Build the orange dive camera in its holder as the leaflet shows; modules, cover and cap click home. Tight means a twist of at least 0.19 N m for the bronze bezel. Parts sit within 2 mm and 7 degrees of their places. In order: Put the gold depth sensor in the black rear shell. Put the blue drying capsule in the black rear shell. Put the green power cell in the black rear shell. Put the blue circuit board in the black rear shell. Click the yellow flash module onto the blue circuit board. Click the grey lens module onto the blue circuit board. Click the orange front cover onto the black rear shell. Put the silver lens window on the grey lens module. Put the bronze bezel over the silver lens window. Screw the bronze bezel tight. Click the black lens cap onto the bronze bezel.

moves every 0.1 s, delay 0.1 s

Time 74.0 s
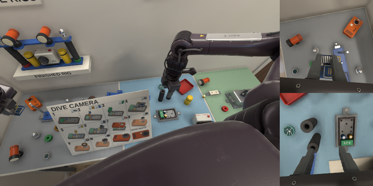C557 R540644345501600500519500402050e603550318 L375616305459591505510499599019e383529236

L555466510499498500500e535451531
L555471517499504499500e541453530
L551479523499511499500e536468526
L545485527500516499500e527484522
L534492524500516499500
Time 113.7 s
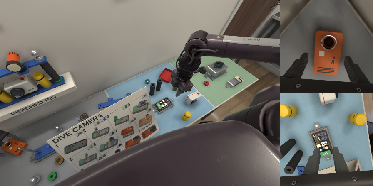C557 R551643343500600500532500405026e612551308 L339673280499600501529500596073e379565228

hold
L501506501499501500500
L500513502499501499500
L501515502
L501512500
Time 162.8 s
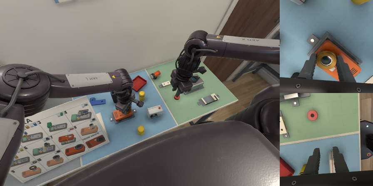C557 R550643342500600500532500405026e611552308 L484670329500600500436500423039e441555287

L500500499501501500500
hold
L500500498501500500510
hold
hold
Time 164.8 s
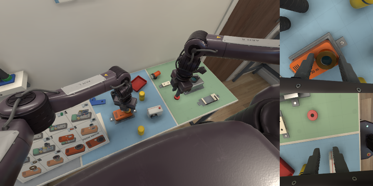C557 R550643342500600500532500405026e611552308 L484671330500600500600500503049e434576282

L499499498500450500500
L500499498501450500500
L499500498501449499500e502507499
L500499498500449499500
L500499499500450500500e504500501
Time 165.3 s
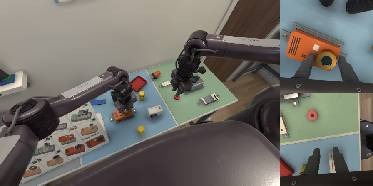C557 R550642342500600500532500405026e611552308 L484670329500600501554499584049e433581279

L500499499500450500500e505498502
L500499499500453500500e503497501
L500499498500471499500
L499499498500490500500
hold
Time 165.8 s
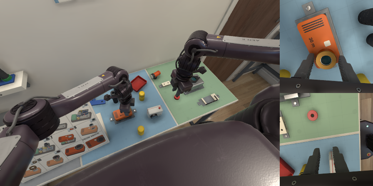C557 R550643342500600500532500405026e611552308 L484671329500600501503499600049e434581280

L500499498500500500460
L500499499500500500460
L500499499500500500460
hold
L499499498
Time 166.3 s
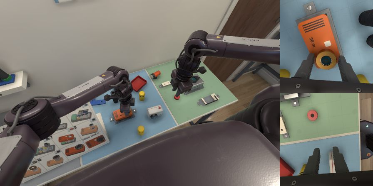C557 R550643342500600500532500405026e611552308 L484671329500600500503500600040e434581280

L499499498501500500490
L499499498501500500490
L499499499500500499490
hold
hold
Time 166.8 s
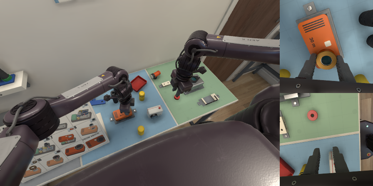C557 R550643342500600500532500405026e611552308 L484671329500600501503499600040e433581280

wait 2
L500499499500521500500
L500500499500542500500
L499500499501550500500
L499499499501550501500
L499499499501550501500
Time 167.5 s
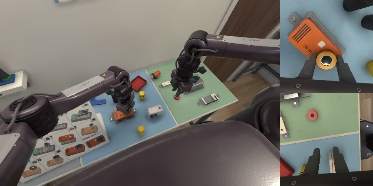C557 R550643342500600500532500405026e611552308 L484671330500600500566500575040e434576282

L499499499501549500500e504484507
L499499499500549500500
L499499499500550501500
L500500499501550501500
L500500499501550501500
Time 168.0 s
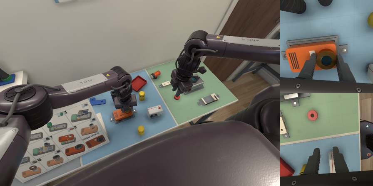C557 R550643342500600500532500405026e611552308 L484671329500600500600500500040e435568285

L500500499501550500500
L500500499501550500500
L499500499500549501500
L500500499500549501500e509492502
L500500499501550501500e505498501
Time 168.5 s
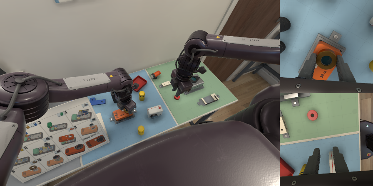C557 R550643342500600500532500405026e611552308 L484671330500600500559500419040e438561286

L500500499501550500500e500502499
L500500499501549500500e501502500
L500500499501547501500e503501500
L500500499501538500500
L500500498500527500500
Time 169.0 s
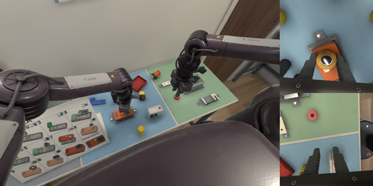C557 R550643342500600500532500405026e611552308 L484671330500600501472501404040e439560286

L500500498500522500500
L500500498501519500500
L500500499501512500500
hold
hold
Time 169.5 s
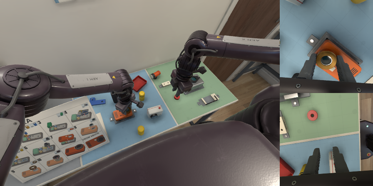C557 R550643342500600500532500405026e611552308 L484671329500600500444500417040e440557287

L500500499500501500510
L500500499500501500509
hold
hold
L498497498
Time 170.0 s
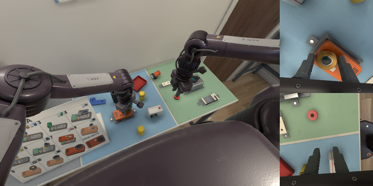C557 R550643342500600500532500405026e611552308 L485671329500600500443500418050e441557287

L497488496
L496477493501501500500
L492465486500505500500
L486457477500509500500
L481454469500513500500
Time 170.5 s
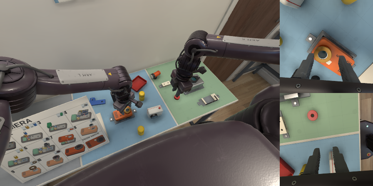C557 R550643342500600500532500405026e611552308 L482659325500600501439501421049e431546285

L478454464500515500500
L475456462499515500500
L471458461499514500500e464469474
L466459465
L461460470499500500500
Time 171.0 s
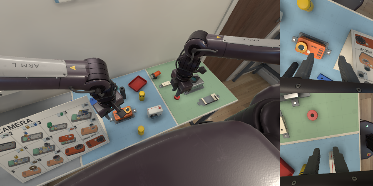C557 R550643342500600500532500405026e611552308 L469635306500600501421501439049e410526271

L455462476499491500500
L451463481499484500500
L448465487499477500500
L446468491499473500500
R500499499 L449472495499472500500
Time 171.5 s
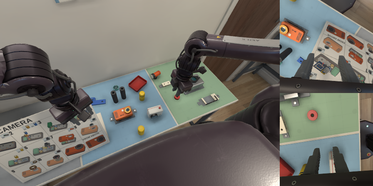C557 R550643343500600500532500405026e611552308 L443615297500600501440501420049e391518245

L455476498500473500500e487496468
L465483499500478500500e496492478
L477489499499485500500e501490487
L489494499499492501500
L497498500500498501500
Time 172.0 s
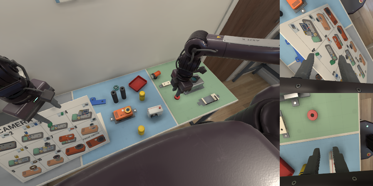C557 R550642343500600500532500405026e611552308 L424605296501600500475500403049e388515234

hold
hold
hold
hold
L500499497
hold
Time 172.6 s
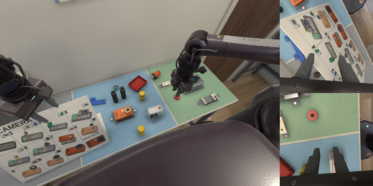C557 R550642343500600500532500405026e611552308 L424605296500600500475500403049e388515234

hold
hold
B501503502
B504512507
B509524514
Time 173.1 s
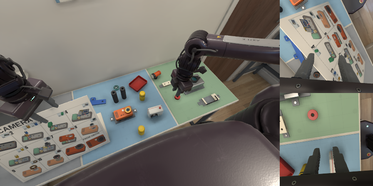C557 R549643342499600500532500405026e610552308 L423605296499600500475500403049e387515234

B513536521
B516546527
B518553532
B519557534
B519558535
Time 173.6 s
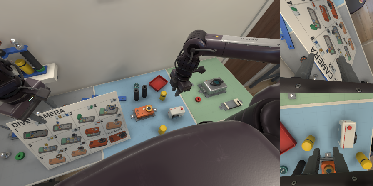C557 R550642342500600500532500405026e611552308 L424605295500600500476500403049e388515232

B519556533
B518552531
B515545527
B512536522
B509525515
